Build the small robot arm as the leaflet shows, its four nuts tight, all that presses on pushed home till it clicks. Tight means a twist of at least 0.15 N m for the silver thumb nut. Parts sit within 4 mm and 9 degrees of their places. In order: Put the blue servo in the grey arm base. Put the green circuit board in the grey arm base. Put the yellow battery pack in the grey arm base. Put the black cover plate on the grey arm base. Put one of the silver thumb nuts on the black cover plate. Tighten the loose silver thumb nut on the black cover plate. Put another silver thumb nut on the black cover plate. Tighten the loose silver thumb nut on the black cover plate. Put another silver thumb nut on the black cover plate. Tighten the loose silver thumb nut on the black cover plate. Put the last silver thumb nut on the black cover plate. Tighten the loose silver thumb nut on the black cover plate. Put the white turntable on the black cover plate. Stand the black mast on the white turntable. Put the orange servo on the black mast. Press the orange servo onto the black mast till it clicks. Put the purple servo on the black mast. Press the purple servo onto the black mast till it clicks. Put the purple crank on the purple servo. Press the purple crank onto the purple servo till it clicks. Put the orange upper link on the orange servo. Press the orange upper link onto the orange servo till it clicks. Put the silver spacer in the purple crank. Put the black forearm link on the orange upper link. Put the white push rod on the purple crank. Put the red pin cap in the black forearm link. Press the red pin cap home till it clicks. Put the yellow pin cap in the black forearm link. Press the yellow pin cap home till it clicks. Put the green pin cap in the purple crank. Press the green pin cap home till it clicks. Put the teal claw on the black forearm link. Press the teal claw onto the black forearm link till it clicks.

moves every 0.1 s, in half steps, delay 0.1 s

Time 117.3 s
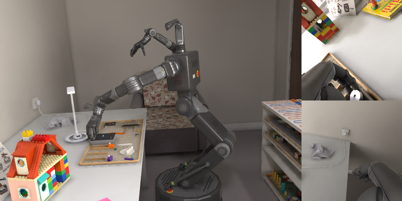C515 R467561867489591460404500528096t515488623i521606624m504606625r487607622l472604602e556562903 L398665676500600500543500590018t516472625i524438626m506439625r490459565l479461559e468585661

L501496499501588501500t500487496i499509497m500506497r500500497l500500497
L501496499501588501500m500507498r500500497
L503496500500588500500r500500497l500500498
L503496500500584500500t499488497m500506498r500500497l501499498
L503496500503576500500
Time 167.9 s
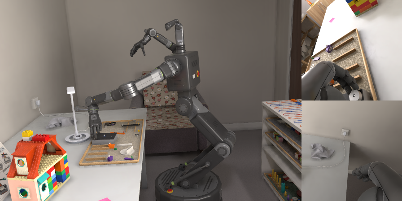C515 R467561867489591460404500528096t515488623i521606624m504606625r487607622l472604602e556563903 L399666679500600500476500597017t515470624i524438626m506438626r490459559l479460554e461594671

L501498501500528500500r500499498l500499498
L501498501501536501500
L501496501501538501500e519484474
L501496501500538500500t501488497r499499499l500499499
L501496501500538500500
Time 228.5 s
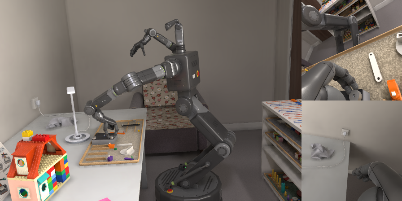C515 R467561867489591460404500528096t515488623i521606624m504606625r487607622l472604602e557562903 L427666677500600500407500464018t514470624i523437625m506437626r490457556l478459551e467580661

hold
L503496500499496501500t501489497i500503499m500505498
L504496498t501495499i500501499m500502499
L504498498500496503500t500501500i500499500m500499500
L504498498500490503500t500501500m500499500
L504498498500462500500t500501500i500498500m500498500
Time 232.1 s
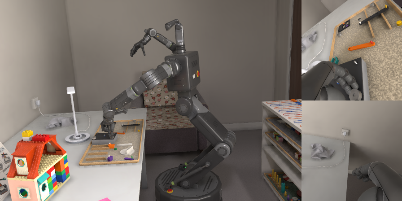C515 R467560867489591460404500528096t515488623i521606624m504606625r487607622l472604602e557562903 L427666677501600499523499403017t515469624i524436625m506437625r490460562l479461556e493576644

L504496501500590500500t501489497r500500497l500500498
L504498501500588500500
L503496500500588500500r500499497l500499498e437508540
L503496500499588499500
L503496500499590499500
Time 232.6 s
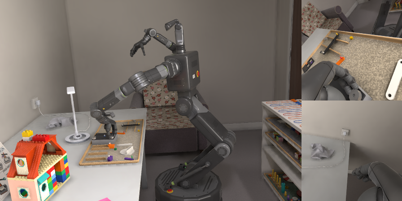C515 R467561867489591460404500528096t515488623i521606624m504606625r487607622l472604602e557562903 L427666677499600500447500415017t514469624i524437625m506437625r490460558l479460553e477579653

L504498501499588499500r499499499l500499499
L504496498500568500500
L504496498500536500500
Li499505499m500506498r500499499l500499499
hold
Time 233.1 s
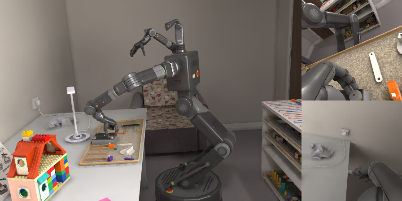C515 R467561867489591460404500528096t515488623i521606624m504606625r487607622l472604602e557562903 L427666677499600500407500463017t514470624i524437625m506438625r490458557l478459552e468580660

hold
L503498500500500500500
hold
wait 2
Lt502489497i500504499m500505498
L503496500499496499500t501495499i500502499m500502499
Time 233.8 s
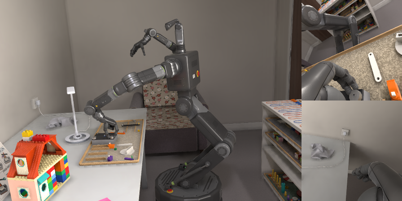C515 R467561867489591460404500528096t515488623i521606624m504606625r487607622l472604602e557562903 L427666677500600500407500464017t514470624i523437625m506438625r490458556l478458551e468581660

Lt500501500i500499500m500499500
L503498500500490500500t500501500m500499500
L503498500499462501500t500502500i500498500m500498500
L501498501499430501500t500502500i500497500m500498500
L501498501500414500500t500504500i500495500m500495500
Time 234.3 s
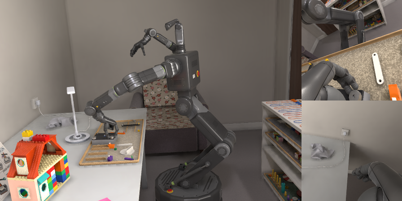C515 R467561867489591460404500528096t515488623i521606624m504606625r487607622l472604602e557562903 L428666677500600499414500448022t514472624i524435625m506436626r490458556l478458551e469581660

L501498501503410500500t501506500i500494500m500493500r500502503l500500503
L501496501501410501500t501504500r500502506l501502505
L500496500501410501500m500496500r500501505l501503506
L500496500501410501500l500501503
L500496503501410501500r500500502l500500502
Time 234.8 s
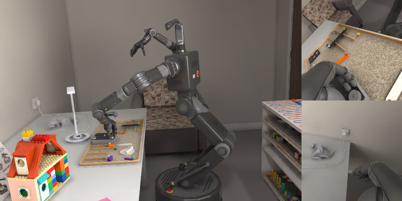C515 R467560867489591460404500528096t515488623i521606624m504606625r487607622l472604602e557562903 L428666677501600500476500403034t515478624i524429625m506428626r490459561l479460556e481579650

L500498503500412500500r500500502l500500502
L501498501501410501500m500501500r500500502e567480470
L501496501501410501500r500500502
L501496501501414501500r500500502
L500498503500428500500r500500502l501501501
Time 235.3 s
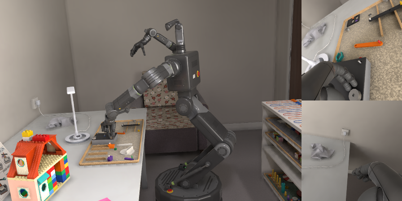C515 R468560867489591460404500528096t515488623i521606624m504606625r487607622l472604602e557562903 L428666677501600501552500415034t515478624i524429625m506429625r490459564l478460559e497574643

L500498503500440500500
L499498501500450500500
L499496501501460501500e506480500
hold
hold
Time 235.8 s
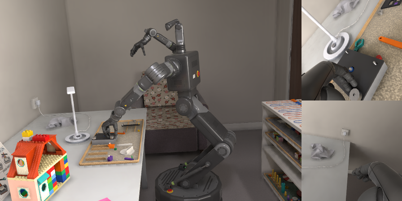C515 R467560867489591460404500528096t515488623i521606624m504606625r487607622l472604602e557562903 L428666677500600501585501447034t515478624i524429625m506429625r490460566l479461560e502567642

hold
Lt500498500i500502500m500503500
Lt500495500i500505500m500505500
Lm500505500
Lt500496500i500505500m500505500
Lt500496500i500505500m500505500
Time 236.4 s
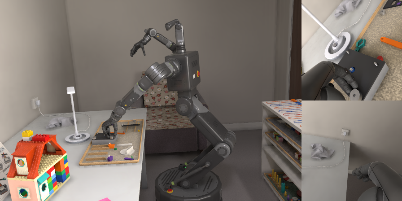C515 R467560867489591460404500528096t515488623i521606624m504606625r487607622l472604602e557562903 L428666677500600501585501447026t515474624i524433625m506433626r490460566l479461560e502567642

Lt500496500i500505500m500505500
Lt500496500i500501500m501506500
Lt500498499i499502499m500502499
Lt501491497i499505498m500505497r500500498l500499498
Lt501487496i499507498m499506496r500500497l501500497
Lr500500497l501500497
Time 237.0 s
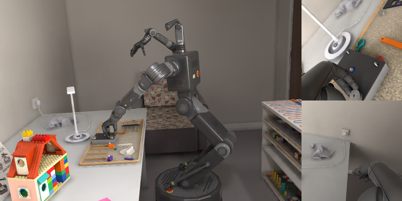C515 R467560867489591460404500528096t515488623i521606624m504606625r487607622l472604602e557562903 L427666677500600501585501447018t515470624i524437625m506438625r490460565l479461558e502567642

L501498501r500500497l501500497
Lt501488497m500507498r500500497
Li499507498r500500497l500500498
Lt501487496r500500497l500500498
Lm500507497l500500498
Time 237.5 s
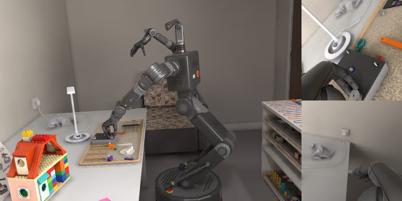C515 R467560867489591460404500528096t515488623i521606624m504606625r487607622l472604602e557562903 L428666677500600502585501447017t515469624i524437625m506438626r490460560l479461554e502567642

L501498501500506500500t501486496i499508498m500508497r500499497l500499498
L501498501500520500500
L501498501500532500500l500499499
L501498501499540501500t501485495i498509497m500509496r499499499l500499499
L501498501499540501500
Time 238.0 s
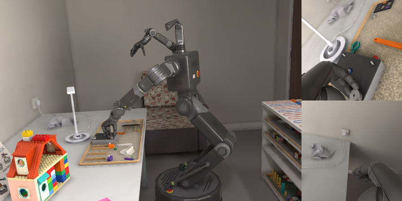C515 R467560867489591460404500528096t515488623i521606624m504606625r487607622l472604602e557562903 L428666677500600502578501437017t515469624i524437625m506438626r490459557l479460552e503570641

L501498501500540500500t502484495r500499499l500499499
L501498501500538500500r500498499
L501498501500538500500
L501498501499540501500
L501498501499540501500
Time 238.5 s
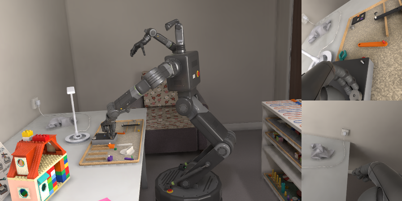C515 R467560867489591460404500528096t515488623i521606624m504606625r487607622l472604602e557562903 L428666677500600502552502415016t516469624i524437625m506438625r490457556l478458551e500574642

L501498501500538500500
L501498501500538500500
L501498501500538500500
L501498501500540500500
L501498501500540500500
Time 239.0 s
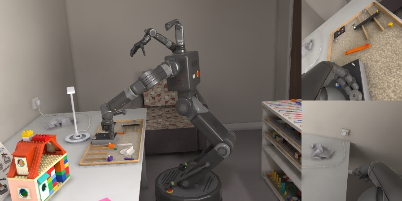C515 R467560867489591460404500528096t515488623i521606624m504606625r487607622l472604602e557562903 L427666677499600502516502401016t516469624i524437625m506438625r490457556l478458551e493576644

L501498501499538501500
L501498501499538501500
L501498501499538501500
L501498501499538499500
L501498501499538499500
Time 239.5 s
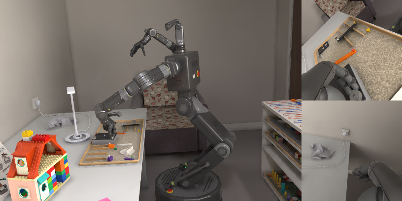C515 R467561867489591460404500528096t515488623i521606624m504606625r487607622l472604602e557562903 L427666677499600502482501402016t516469624i524437625m506438625r490457556l478458551e485578648

L503498500500540500500t500483494
L503498500500538500500
L503498503499538501500
L501498501499538501500
L501496501500540500500
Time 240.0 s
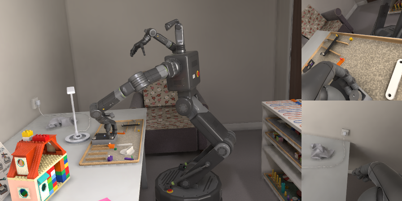C515 R467561867489591460404500528096t515488623i521606624m504606625r487607622l472604602e557562903 L427666677499600502450501414016t515470624i524438625m506438625r490457556l478458551e478579652

L501498501500538500500e474500519
L501498501499538501500
L501496501499538501500
L503496500500534500500
L503498500500524500500
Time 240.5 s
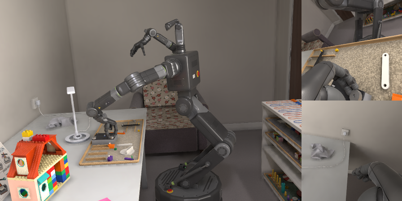C515 R467561867489591460404500528096t515488623i521606624m504606625r487607622l472604602e557562903 L427666677499600502424501436016t515470624i524438625m506438625r490457556l478458551e472580657

L503498500500516500500
L503496500499514501500
L501496501499514501500
L501498501500512500500
L503498500500516500500
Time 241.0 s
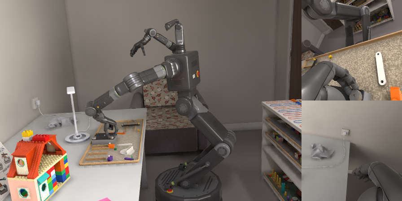C515 R467561867489591460404500528096t515488623i521606624m504606625r487607622l472604602e557562903 L427666677499600502415500448016t515470624i524438625m506438625r490457556l478458551e470580658

L503498500500526500500
L501496501499528501500
L501496501500518500500
L503498500500506500500
Lt502483495
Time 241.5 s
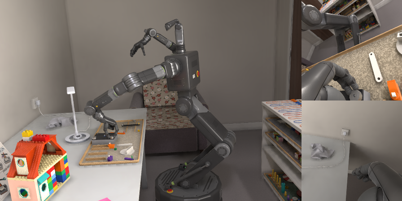C515 R467561867489591460404500528096t515488623i521606624m504606625r487607622l472604602e557562903 L427666677500600502407501463016t515470624i524438625m506438625r490457556l478458551e468581660

hold
Lt502486496i499506498m500507497
L501498501497500500500t501495499i500502500m500503499
Lt499500500i500499500m500499500
L503498500497498500500t500501500i500499500
L501498499497494500500t500501500i500498500m500498500
L501498499499468499500t500502500i500497500m500498500
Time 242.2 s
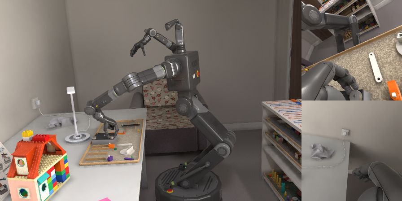C515 R467561867489591460404500528096t515488623i521606624m504606625r487607622l472604602e557562903 L428666677500600500407500463020t515472624i524437625m506437625r490457556l478458551e468581660

L500498500500436500500t500504500i500495500m500494500r500501501l500500501
L500498500501416499500t500506500i500494500m500492500r500502504l500502504e535492472
L501496499501410499500t500504500i500495500m500494500r500501503l500501503
L501496501501410499500r500501506l501502505
L503498500501412499500l501500503
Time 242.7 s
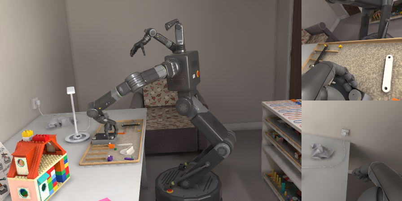C515 R467560867489591460404500528096t515488623i521606624m504606625r487607622l472604602e557562903 L427666676501600500439501421033t514477624i524430625m506429625r490458559l478460554e474580655

L501496501500412500500l500500503
L501496501500412500500r500500502l500500502
L501496501500412500500r500500502
L501498501501412499500r500500502
L501498501501410499500l501500501e567482473
